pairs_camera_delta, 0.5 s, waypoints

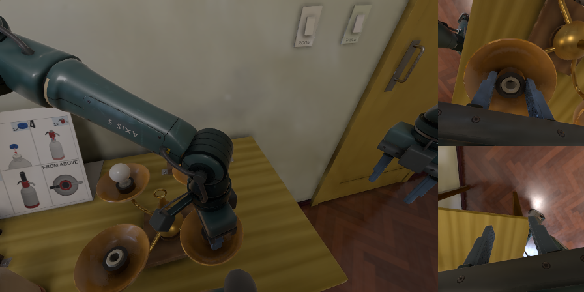R 353 81 398, 0 77 64, 57 52 -63, 54. L -16 175 400, -1 77 63, -42 -58 70, 43. Base. Camera 529, 0 -77 -63

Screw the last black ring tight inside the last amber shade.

R: position x=+1 y=+0 z=+0 | L: position x=+4 y=+0 z=+0 rotation rx=-0.4 ry=+52.5 rz=+42.4 grip=-4 | base forward=+0 left=+0 turn_left=+0.0
